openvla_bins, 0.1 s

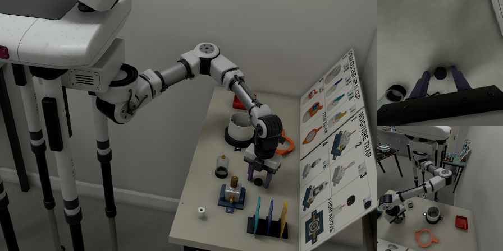R 232 183 1494, -5 80 60, 84 36 -41, 50. Base. Camera 1037, 4 -80 -59

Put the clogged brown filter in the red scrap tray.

129 117 120 128 128 128 116 128 128 128
